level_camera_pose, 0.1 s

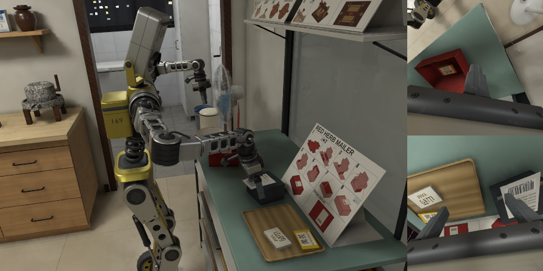R 158 634 987, 23 97 3, -17 1 98, 107. L -22 517 1704, 13 98 -15, 61 4 79, 0. Base. Camera 754, -2 39 92, 100 6 0
R539658497523597503483501598107 L495629676513598485561504579000 B500500500

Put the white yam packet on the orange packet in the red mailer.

R544661481521598503478501598107
